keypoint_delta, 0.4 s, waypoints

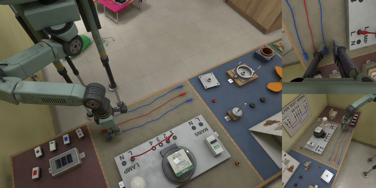R -141 753 257, 14 98 -14, 25 -18 -95, 24. Base. Camera 836, -3 86 50, 100 4 0

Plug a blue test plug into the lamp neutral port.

R495523482448497523463511527 B500500500
